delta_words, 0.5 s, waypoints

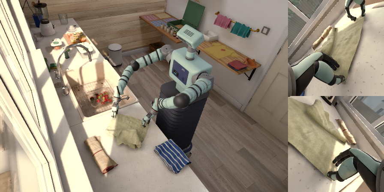R -162 1140 1022, -1 100 -1, -32 -1 -95, 26, tips 13 21 104, 18 59 106, 4 59 105. L 81 1140 939, 0 100 -1, 77 1 64, 27, tips 13 -20 105, 17 -59 105, 3 -60 105. Base. Camera 2063, 4 67 74, 100 -6 0

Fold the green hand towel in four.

R down 3 tipaway 0 close 11t500505500i500491500m500493500 L down 2 near 1 close 13t500494500i500508500m500508500 B500500500
